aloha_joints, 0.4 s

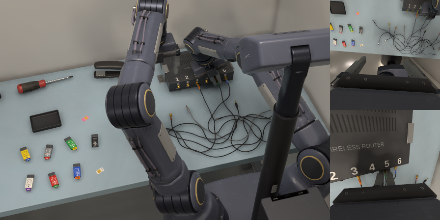R joints -28 71 -21 55 -20 70 28, 604 -84 35, 0 -36 -93, 0 -93 36, 7. L joints -23 8 -1 87 -18 93 22, 392 184 347, 0 0 -100, 0 -100 0, 110. Torso joints 535. Camera -687 410 1446, 64 -15 -75, -24 -97 -1
[-0.402, 0.132, -0.022, 1.524, -0.322, 1.617, 0.386, 1.00, -0.495, 1.241, -0.369, 0.965, -0.347, 1.227, 0.486, 0.07, 0.535]

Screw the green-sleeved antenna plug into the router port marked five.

[-0.401, 0.133, -0.023, 1.522, -0.322, 1.618, 0.386, 1.00, -0.331, 1.100, -0.220, 1.085, -0.210, 1.064, 0.330, 0.00, 0.535]
